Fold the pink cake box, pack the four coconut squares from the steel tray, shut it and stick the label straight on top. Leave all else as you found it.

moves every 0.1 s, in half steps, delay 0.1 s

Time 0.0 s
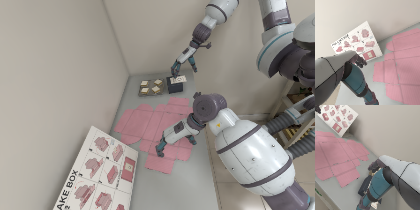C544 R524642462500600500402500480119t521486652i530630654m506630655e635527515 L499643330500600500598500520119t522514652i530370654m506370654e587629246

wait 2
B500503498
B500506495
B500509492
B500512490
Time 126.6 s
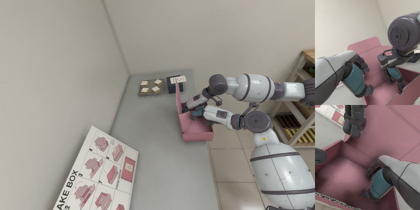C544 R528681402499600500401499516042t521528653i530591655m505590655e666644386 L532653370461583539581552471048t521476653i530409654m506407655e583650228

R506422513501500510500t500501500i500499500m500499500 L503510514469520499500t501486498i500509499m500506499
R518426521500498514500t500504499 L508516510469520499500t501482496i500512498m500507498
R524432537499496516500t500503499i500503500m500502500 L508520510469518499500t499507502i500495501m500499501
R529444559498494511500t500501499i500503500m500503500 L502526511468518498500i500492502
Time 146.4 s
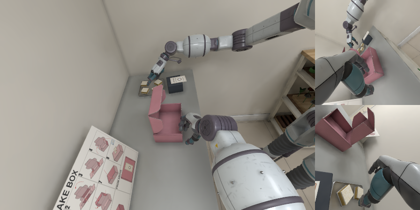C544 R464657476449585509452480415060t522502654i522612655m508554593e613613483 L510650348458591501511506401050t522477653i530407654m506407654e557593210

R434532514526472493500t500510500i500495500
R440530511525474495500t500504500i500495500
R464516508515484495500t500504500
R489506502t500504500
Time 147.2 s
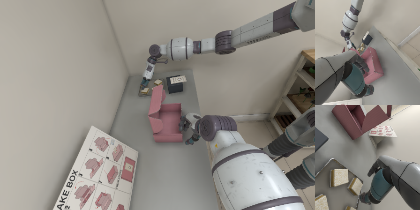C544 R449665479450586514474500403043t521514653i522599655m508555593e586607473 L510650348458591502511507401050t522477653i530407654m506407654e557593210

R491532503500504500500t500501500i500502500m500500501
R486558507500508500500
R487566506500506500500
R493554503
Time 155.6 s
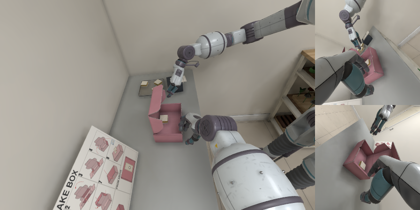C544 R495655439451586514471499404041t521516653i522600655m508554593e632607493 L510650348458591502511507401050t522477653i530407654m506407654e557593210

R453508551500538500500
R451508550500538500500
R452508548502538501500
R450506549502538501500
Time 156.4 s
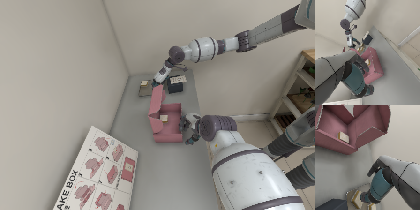C544 R474659462468588536424499435041t521516653i522600655m508554593e621616484 L510650348458591501511507401050t522477653i530407654m506407654e557593210

R451508550502538501500
R450508549502538501500
R449506550502538501500
R449506550503538499500
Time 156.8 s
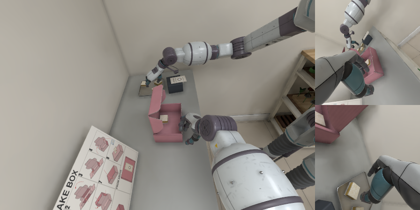C544 R464661474479588543409498458041t521516653i522600655m508554593e612621476 L510650348458591501511507401050t522477653i530407654m506407654e557593210

R449508550503538499500
R449506550502538501500
R449506550502538501500
R448506552502538501500
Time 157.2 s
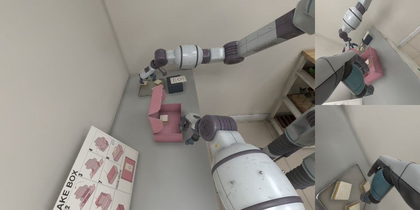C544 R454663486493588546401499485041t521516653i522600655m508554593e598623467 L510650348458591501511506401050t522477653i530407654m506407654e557593210

R448506552503538499500
R450506551503538499500
R451504547502536501500
R468502527502522501500
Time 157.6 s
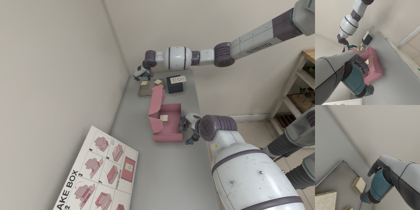C544 R444665498507589546401500514041t521516653i522600655m508554593e581618458 L510650348458591501511506401050t522477653i530407654m506407654e557593210

hold
hold
hold
hold
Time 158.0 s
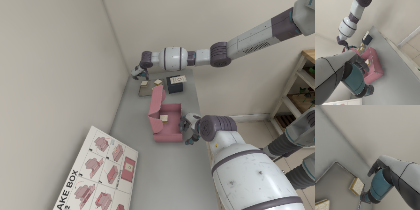C544 R442665500509589546402500520041t521516653i522600655m508554593e575615454 L510650348458591502511507401050t522477653i530407654m506407654e557593210

hold
R497502501
R497502501
hold
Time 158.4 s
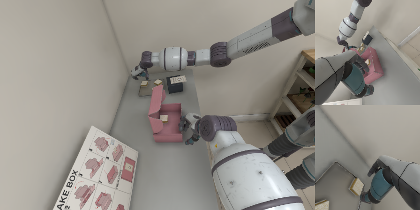C544 R441665500509588546402500520041t521516653i522600655m508554593e575615454 L510650348458591502511507401050t522477653i530407654m506407654e557593210

hold
hold
R502532508500504500500
R505562515500506500500
R505570510
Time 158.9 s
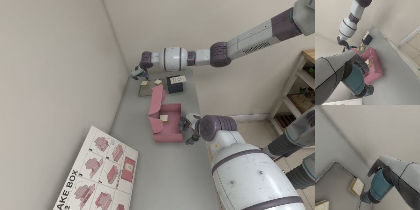C544 R441667501510588546402500521041t521516653i522600655m508554593e574615453 L510650348458591502511507401050t522477653i530407654m506407654e557592210

R503554507
R501530503
hold
R501500498
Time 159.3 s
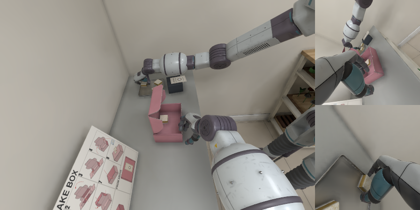C544 R442679502511588545403500523041t521516653i522600655m508554593e573616451 L510650348458591502511507401050t522477653i530407654m506407654e557593210

Rt500503500i500498500
Rt500506500i500495500
Rt500506500
Rt500505500i500495500
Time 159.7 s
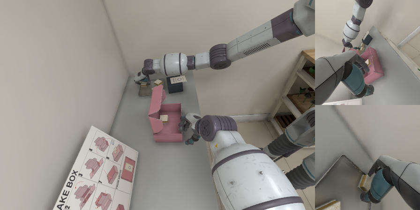C544 R442679502510588546403500522037t521518653i522598655m508554593e573617451 L510650348458591502511507401050t522477653i530407654m506407654e557593210

Rt500504500i500495500
Rt500499500i500499500
Rt500502500i500496500m500500498
Rm500500496
hold
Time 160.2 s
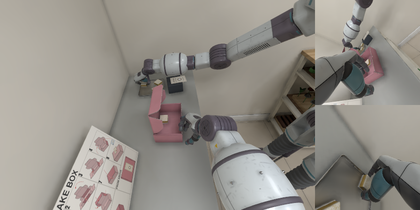C544 R442679502510588546403500522032t521522653i522594655m509554593e573616451 L510650348458591502511507401050t522477653i530407654m506407654e557593210

Rt501504499i501495499m500500496
R500498500m500500497
R500482500m500500497
R500462500t500503500
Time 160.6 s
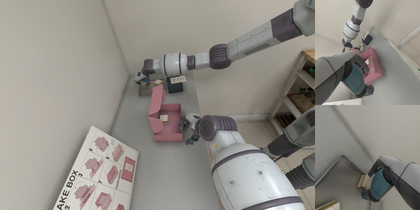C544 R442679502510588546403500522029t522524653i522593655m509554588e573616451 L510650348458591502511507401050t522477653i530407654m506407654e557593210

R500452500
R500456500
R502474501
hold
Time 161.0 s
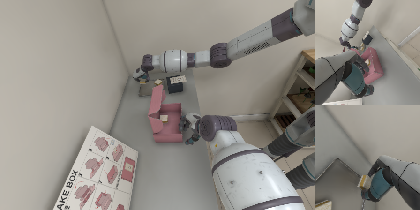C544 R442670502510588546403500522028t522524653i522592654m509554586e574616453 L510650348458591502511507401050t522477653i530407654m506407654e557593210

hold
hold
R498498499
hold
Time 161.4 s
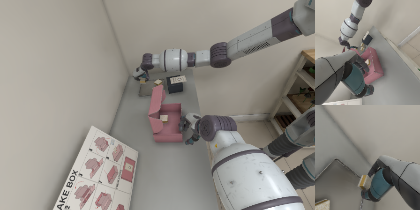C544 R442669502510588546403500522028t522525653i522591654m509554586e575616453 L510650348458591502511507401050t522477653i530407654m506407654e557593210

R500498500
hold
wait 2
R517484466500484500500
R534470429500468500500
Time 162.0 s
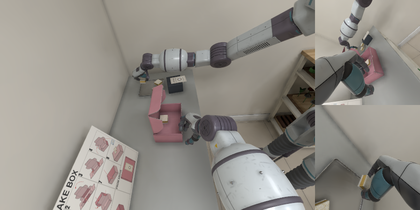C544 R442669502510588546403500522027t522525653i522591654m509554586e574615453 L510650348458591502511507401050t522477653i530407654m506407654e557593210

R545466415500462500500e578534541
R546464418500460500500
R547470423498460499500
R548478426498460496500
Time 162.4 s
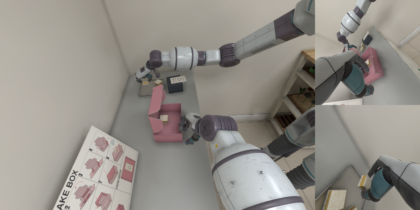C544 R450661486497588548400499496027t522525653i522591654m509554586e590623461 L510650348458591502510507401050t522477653i530407654m506407654e557592210

R553484429498462496500
R559486434497462498500
R565492440497460498500
R566494442498460499500
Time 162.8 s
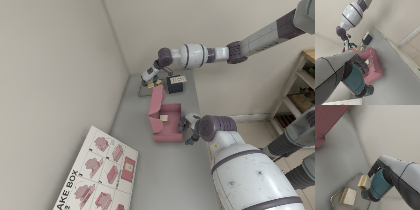C544 R462657468482588545407500464027t522525653i522591654m509554586e604624469 L510650348458591502511507401050t522477653i530407654m506407654e557593210

R566498442498460499500
R566498442497460498500
R565496444497460498500
R565496444497460498500
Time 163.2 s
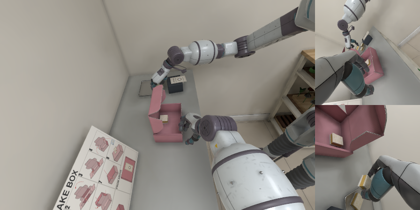C544 R476656455470588538422500438027t522525653i522591654m509554586e618621478 L510650348458591502511507401050t522477653i530407654m506407654e557593210

R565496444498462499500
R565496444498462499500
R566498442497460498500
R561498442498460496500
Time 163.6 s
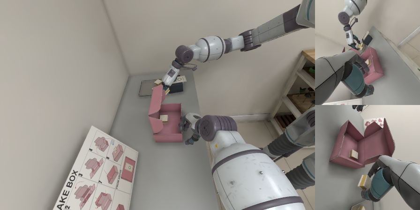C544 R489655442460588528443500418027t522525653i522591654m509554586e628616486 L510650348458591502511507401050t522477653i530407654m506407654e557593210

R551498435499464497500
R538498427498468499500
R522500414498472499500
R507500404498476499500
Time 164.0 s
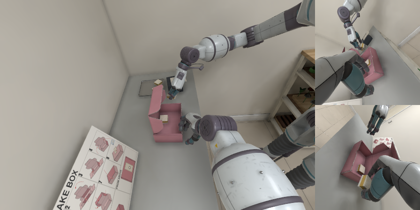C544 R499654427455588517465501406027t522525653i522591654m509554586e632612490 L510650348458591502511507401050t522477653i530407654m506407654e557593210

R496502395498478499500
R488502393498482499500
R486502393498482499500
R485504398500484500500e442540446
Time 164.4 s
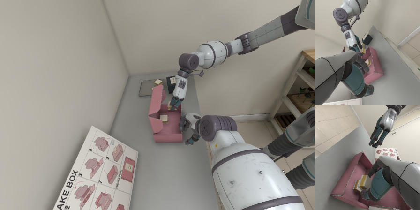C544 R499655407454588510479500402027t522525653i522591654m509554586e622618483 L510650348458591501511507401050t522477653i530407654m506407654e557593210

R481514412500486500500
R473526428498488499500
R461534453500492500500
R456548472
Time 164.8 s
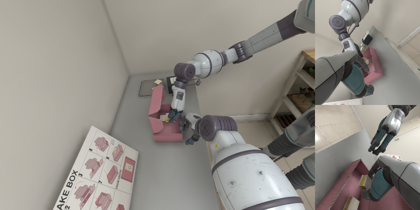C544 R493659386453588505490500400027t522525653i522591654m509554586e611626471 L510650348458591502511507401050t522477653i530407654m506407654e556593210

R457554486
R458552495
R465548499
R474546500
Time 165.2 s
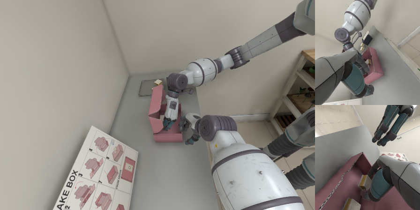C544 R483670383454588505491500400027t522525653i522591654m509554586e604629464 L510650348458591501511507401050t522477653i530407654m506407654e556593210

R483544501
R487538501i500498500
R494522501t500501500i500499500
Rt500499500i500501500
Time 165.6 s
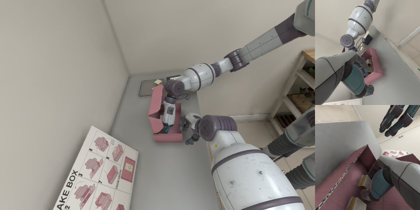C544 R479679383454588505491500400027t522525653i522591654m509554586e602632460 L510650348458591502511507401050t522477653i530407654m506407654e557593210

hold
Rt500499500i500501500
Rt500498500i500501500
Rt500497500i500503500
hold
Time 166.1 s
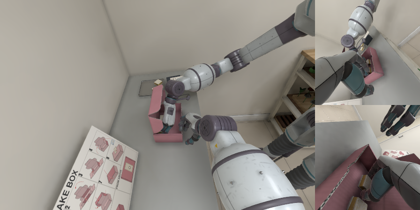C544 R480679383453588505491500400030t522523653i522593654m509554586e602632460 L510650348458591502511507401050t522477653i530407654m506407654e557593210

hold
Rt500499500m500500503
Rm500500505
Rt500499500m500500505
Ri499501500m500500504
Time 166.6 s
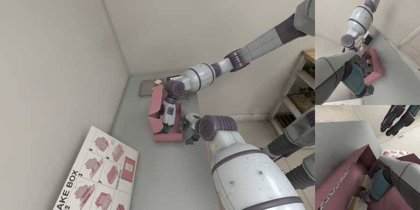C544 R480679383453588505491500400033t521521653i522595654m509554589e602632460 L510650348458591502511507401050t522477653i530407654m506407654e557593210

hold
hold
R514468500
R531436501
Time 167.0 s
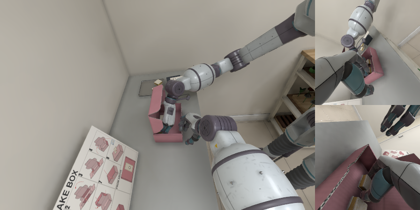C544 R480679383453588505491500400034t521520653i521596654m509554592e602632460 L510650348458591502511507401050t522477653i530407654m506407654e557593210

R543422504
R552428507
R552436519
R548446536t500498500i500502500
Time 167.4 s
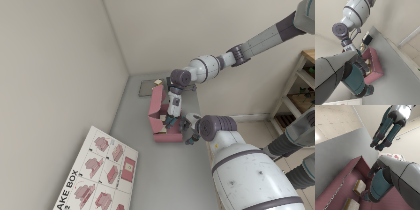C544 R490662384453588505491501400034t521520653i521596654m509554592e606628467 L510650348458591502511507401050t522477653i530407654m506407654e557593210

R539464558
R529478576i500501500e547468549
R519488593t500496500i500503500e548466548
R515496602t500497500
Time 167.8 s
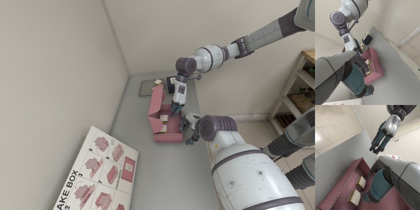C544 R497655398453588505491500400037t521519653i521597654m509554593e615621478 L510650348458591502511507401050t522477653i530407654m506407654e557593210

R511500605
R509500604
R501498598499504497500
R493498593499508494500
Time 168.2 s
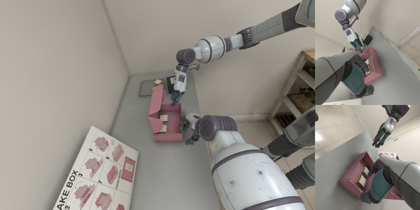C544 R500654420453588505491500400041t521516653i521600654m509554593e625613488 L510650348458591502511507401050t522477653i530407654m506407654e557593210

R477496583497514491500
R464494574497520486500
R451492566496526483500
R442492560497530482500
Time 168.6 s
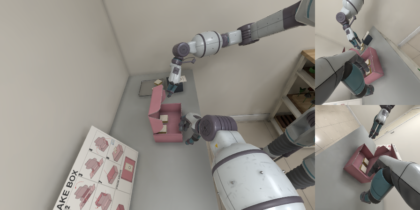C544 R495653438461592507479498402041t521516653i521600654m509554593e626608491 L510650348458591502511507401050t522477653i530407654m506407654e557593210

R442496558496532483500
R443500559497534486500
R450508558499536490500
R458514558499536494500
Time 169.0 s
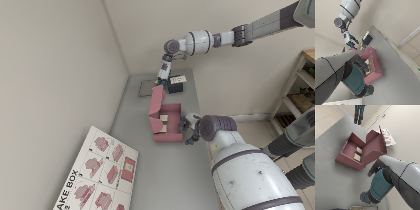C544 R483653451475596511456499410041t521516653i521600654m509554593e615608488 L510650348458591501511507401050t522477653i530407654m506407654e557593210

R462522559501536498500
R465528558502536501500
R468532558502538501500
R468532558503538502500
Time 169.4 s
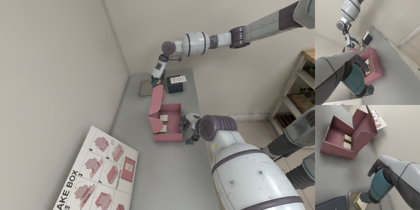C544 R475658465481597516433500426041t521516653i521600654m509554593e611609486 L510650348458591502511507401050t522477653i530407654m506407654e557593210

R468530558503538502500
R470528554503534502500
R481518533502522501500
hold
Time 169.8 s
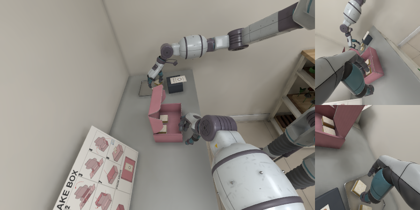C544 R469664477487597521416500445041t521516653i521600654m509554593e609611483 L510650348458591501511507401050t522477653i530407654m506407654e557593210

R500500500
hold
hold
hold
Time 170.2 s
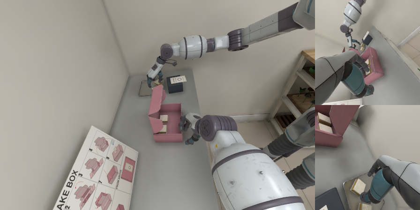C544 R468665477487597522415500447041t521516653i521600654m509554593e608611483 L510650348458591502511507401050t522477653i530407654m506407654e557593210

hold
R499502502
hold
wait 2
R498530503
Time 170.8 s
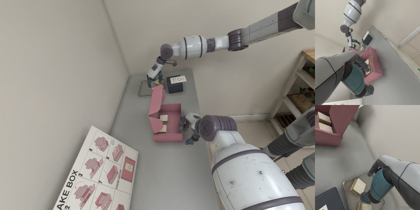C544 R468665477486597522415500447041t521516653i521600654m509554593e608611483 L510650348458591502511507401050t522477653i530407654m506407654e557593210

R494562506500502500500
R495572504
R496554502
R499528502
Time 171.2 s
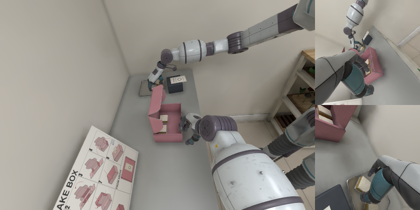C544 R468675478487597522415500447041t521516653i521600654m509554593e607614480 L510650348458591502511507401050t522477653i530407654m506407654e557593210

R501510498
hold
Rt500503500i500498500
Rt500506500i500495500
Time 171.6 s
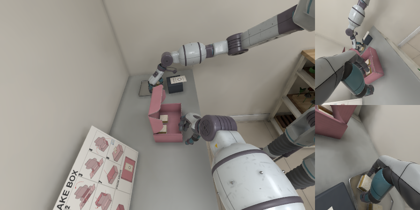C544 R467679478487597522415500447041t521516653i521600654m509554593e607616479 L510650348458591502511507401050t522477653i530407654m506407654e557593210

hold
Rt500504500i500495500
Rt500504500i501495500
hold
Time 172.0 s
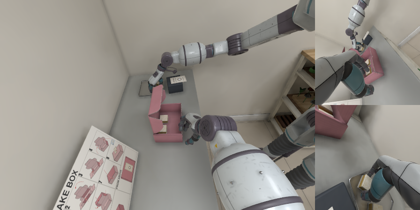C544 R467679478487597522415500447033t521521653i521596654m509554593e607616479 L510650348458591502511507401050t522477653i530407654m506407654e557593210

Rt500501500i500498500
Rt500502500i500498500m500500497
Rt500503500i500496500m500500496
hold
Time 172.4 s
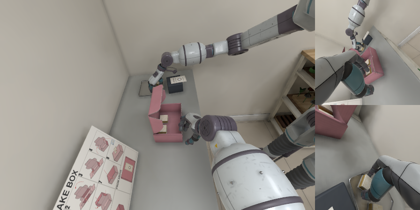C544 R467679478487597522415500447030t521523653i522593655m509554591e607616479 L510650348458591502511507401050t522477653i530407654m506407654e557593210

R502498501t500504499m500500497
R501482503t501505499i501496499m500500497
R499462502
R498452499
